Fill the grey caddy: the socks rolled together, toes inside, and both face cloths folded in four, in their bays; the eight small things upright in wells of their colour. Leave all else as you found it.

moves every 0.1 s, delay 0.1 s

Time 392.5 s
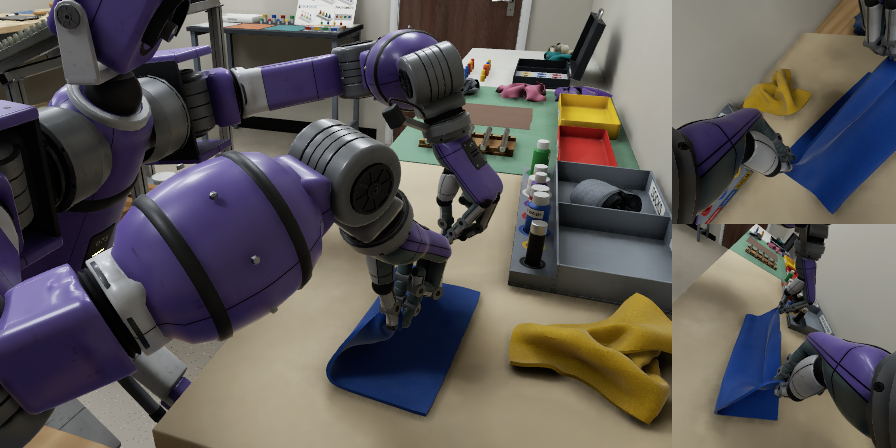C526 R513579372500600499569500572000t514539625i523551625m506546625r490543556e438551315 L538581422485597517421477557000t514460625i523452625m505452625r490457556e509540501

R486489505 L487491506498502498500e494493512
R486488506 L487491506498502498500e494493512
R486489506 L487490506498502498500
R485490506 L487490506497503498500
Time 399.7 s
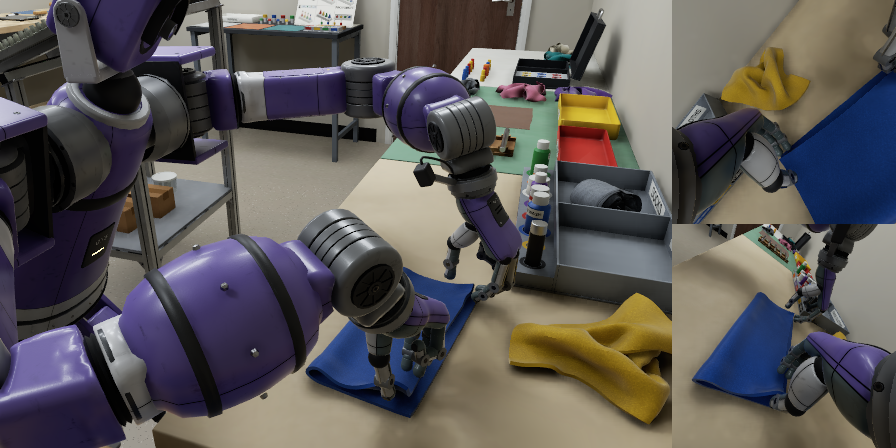C526 R516599368504600497564500577039t515520624i524574625m507574625r490540565e436560315 L545599416476594525421466551037t515479624i524427625m506428625r490459565e512546488

hold
Rm500499500
Rm500499500
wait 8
R499499498500500501500 L502500500499500499500
R498499497501500501500 L503499499498500498500
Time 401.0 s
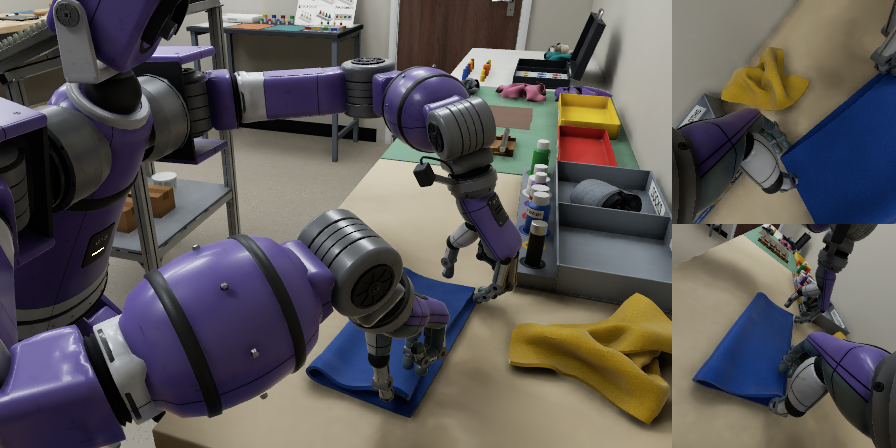C526 R516599368504600497564500577041t515519625i524574625m506574625r490540566e436560315 L545599416476594524421466551038t515480624i524426625m506426625r490460566e512546488

R498497495502500502500 L505497498497500497500
R497496493502500503500 L507495497497501496500
R496492492 L507492498496503495500
R496489492501501501500 L505489500494505495500
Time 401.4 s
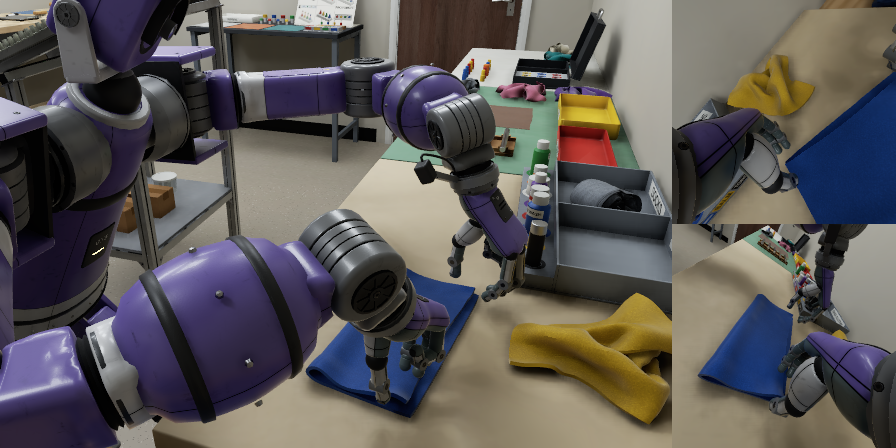C526 R515597365501600499564500577041t515519625i524574625m506574625r490540566e435559314 L548597415482596520420474555038t515480624i524426625m506426625r490460566e512546490

R497485493501502501500e496491497 L502486502493508496500
R497482494500503501500e496490497 L501483505493511496500
R496480494500503500500e496490497 L500482506493512497500
R496480494500503500500e495491497 L499483506494513497500
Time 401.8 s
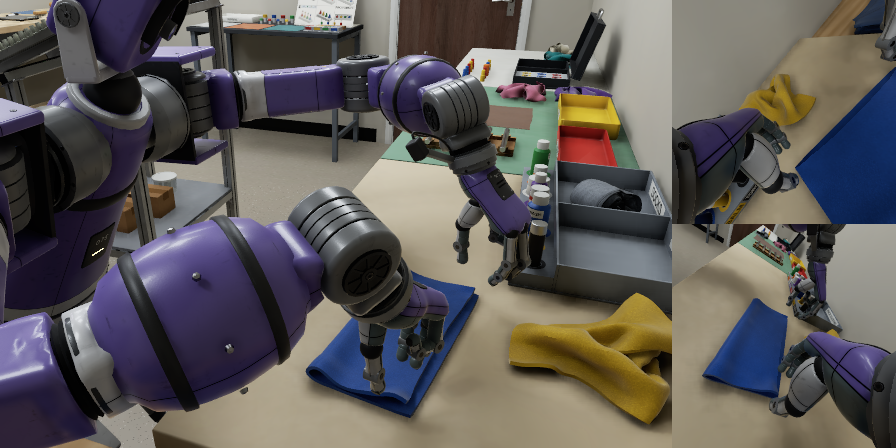C526 R513590362500600500567500574041t515519625i524574625m506574625r490540566e434557313 L549591416490599512427484566038t515480624i524426625m506426625r490460566e511546496

R495482493500503500500e494491497 L498485505495513498500
R493482492500504500500 L498487506495513499500
R490485491501505501500 L497491506496514499500
R488486490501505501500 L495493506497514499500
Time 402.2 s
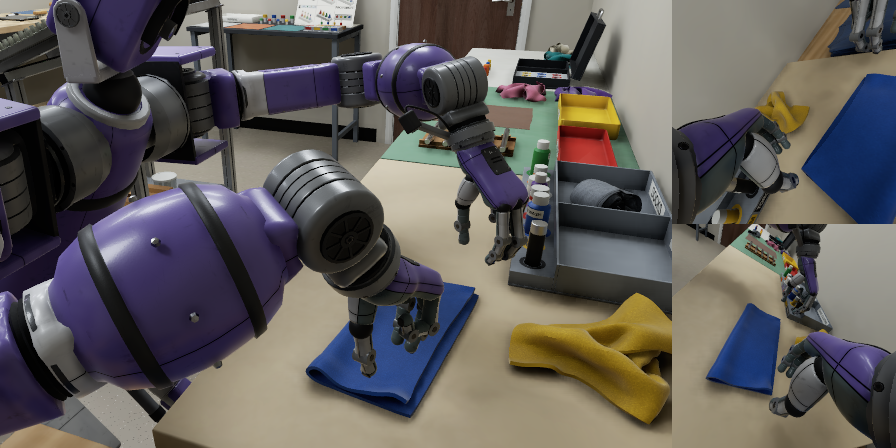C526 R510582359500600500571500570041t515519625i524574625m506574625r490540566e431553311 L548584418495600506441492581038t515480624i524426625m506426625r490460566e509546502

R487487490501505501500 L494494506498514500500
R487487490501506501500 L495494507499514500500
R487487489501506501500 L495494507498514500500
R487487489501505501500 L494495506498514500500
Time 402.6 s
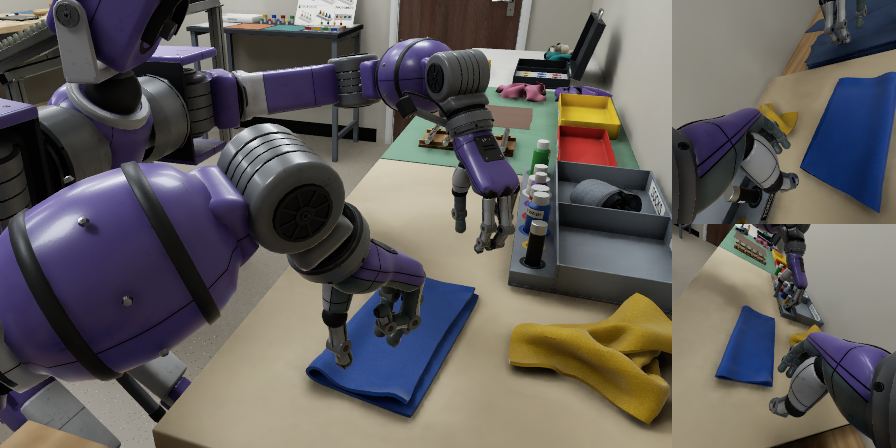C526 R505576355499600502577500564041t515519625i524574625m506574625r490540566e424551309 L546581421497600504460495592038t515480624i524426625m506426625r490460566e507547506

R488487490502505501500 L495494506498514500500e497499506
R488487490502505501500 L495494506498514500500
R487487490501505501500 L495494506498514500500
R487487490501506501500 L494495506499515500500
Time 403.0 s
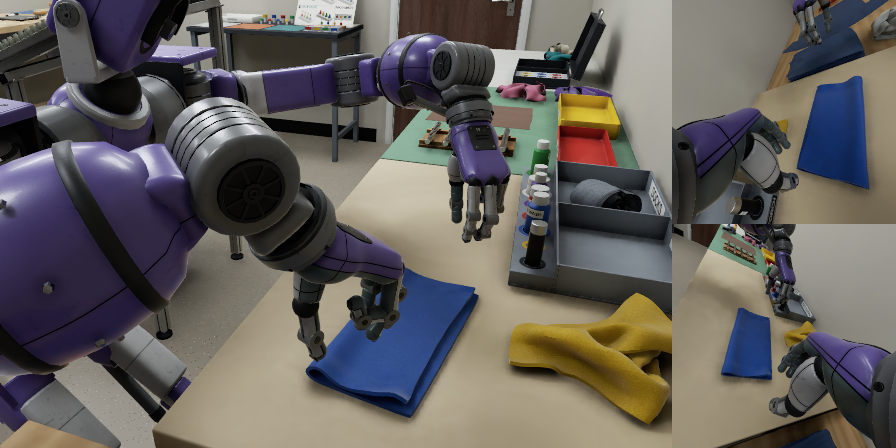C526 R499571350498600504582499558041t515519625i524574625m506574625r490540566e418549308 L544579424498600501481498598038t515480624i524426625m506426625r490460566e506547509

R487486490501506501500 L494494507499515500500
R487487490501505502500 L495494506498514500500
R488488490501505501500 L495495506498513500500
R489488491501505501500 L495496506499512500500
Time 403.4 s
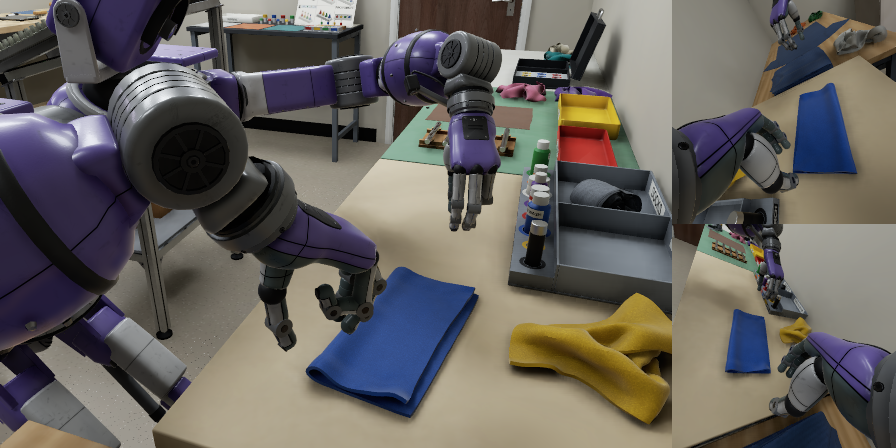C526 R493565346497600506586500550041t515519625i524574625m506574625r490540566e412547307 L541576426499600499504501600038t515480624i524426625m506426625r490460566e506548509

R490490492501504501500 L496495505499511500500
R491491493500504501500 L496496504499510500500
R493493494500503501500 L497497503499508500500
R495494496501502500500 L498498502499506500500
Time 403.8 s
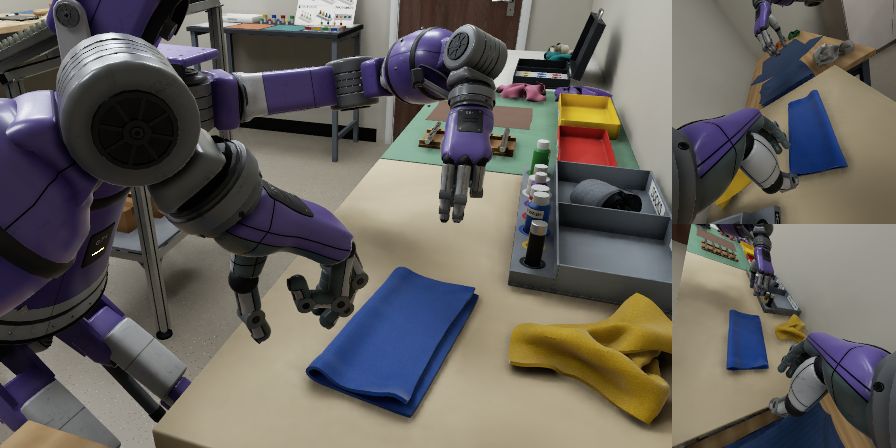C526 R488560342496600507590500544041t515519625i524574625m506574625r490540566e407545306 L539574429499600497521503598038t515480624i524426625m506426625r490460566e506549509

R496496497501502500500 L499499502500504500500
R497498498 L499499501500503500500
R499499499
hold
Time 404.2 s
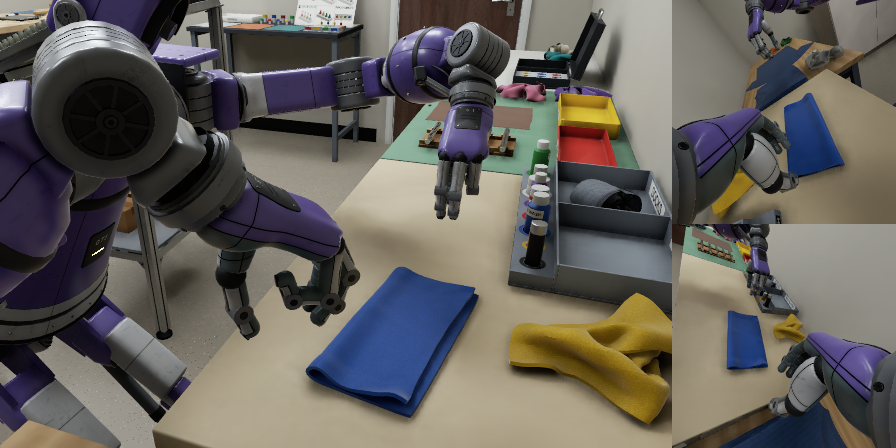C526 R487559341496600508590500543041t515519625i524574625m506574625r490540566e406545306 L539574429499600496526504597038t515480624i524426625m506426625r490460566e506549508

hold
L499503499500501500500t500499500i500501500m500501500
L497506496500502500500
L495511493500504500500e501500498
L494515491500506500500e502502496
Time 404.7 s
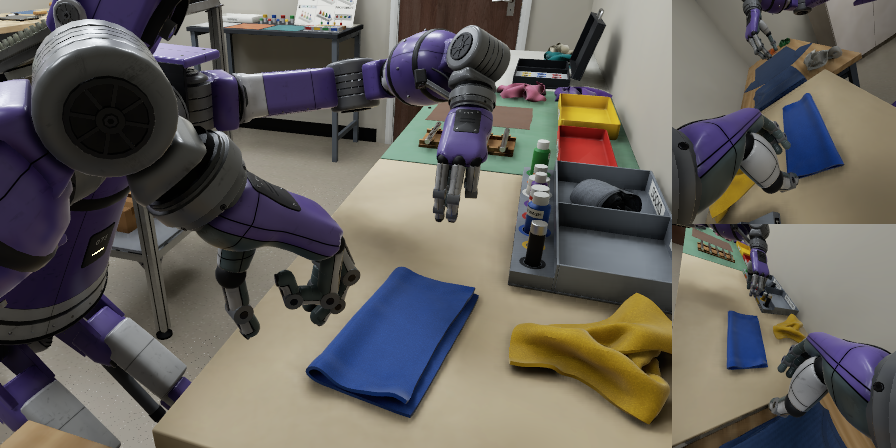C526 R487559341496600508590500543041t515519625i524574625m506574625r490540566e406545306 L538575428499600496527504596037t515479624i524427625m506427625r490460566e506550508

L492517489501507500500
L490521487501508499500
L490522487500509499500
L491522487500508500500
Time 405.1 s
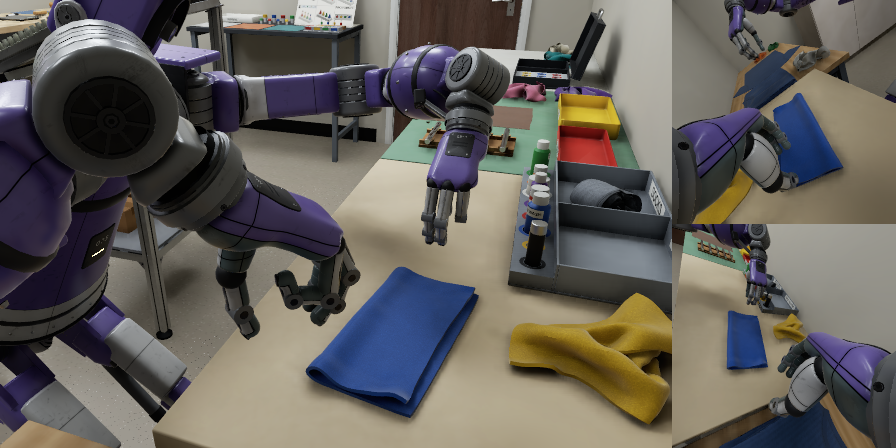C526 R487559341496600508590500543041t515519625i524574625m506574625r490540566e406546306 L535583424499600498537503593036t515479624i524427625m506427625r490460566e508552505

L492523489500507500500
L494524492500505500500
L496522495500503500500
L499518498
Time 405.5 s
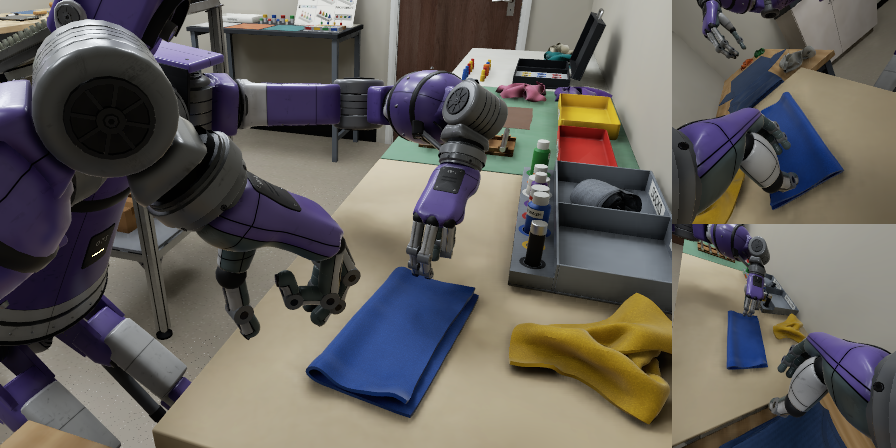C526 R487559341496600508590500543041t515519625i524574625m506574625r490540566e406546306 L531593419499600498547503588036t515479624i524427625m506427625r490460566e509557501

L500513500
L500508500
hold
L500501500
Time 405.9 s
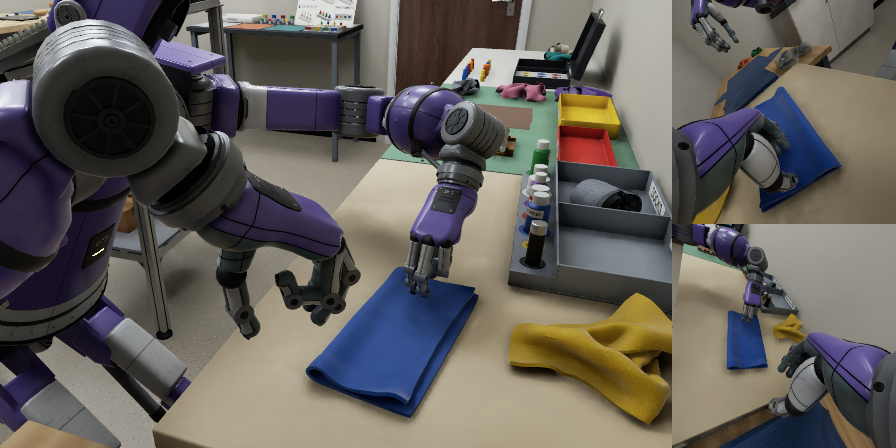C526 R487559341496600508590500543041t515519625i524574625m506574625r490540566e406546306 L531599418499600498548502588036t515479624i524427625m506427625r490460566e509560501

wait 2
L500500500
L500502500
L500503500
L500504500
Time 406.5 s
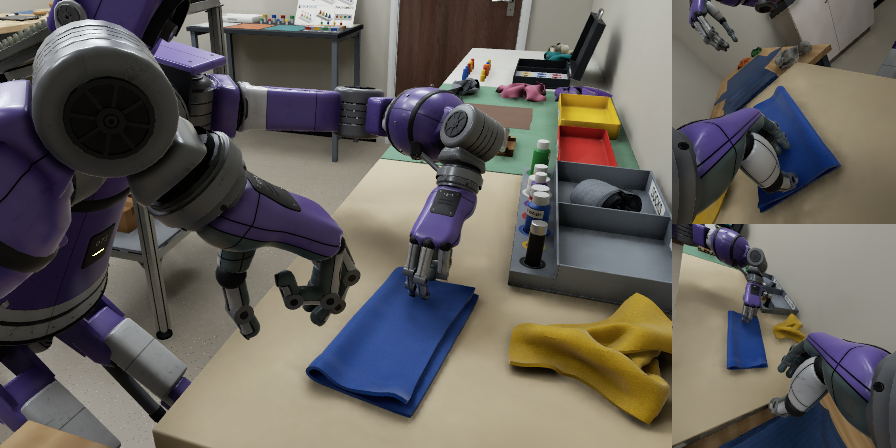C526 R487559341496600508590500543041t515519625i524574625m506574625r490540566e406546306 L531600418499600498548503588036t515479624i524427625m506427625r490460566e509560501

L500504500
L500503500
L500503500
L500504500
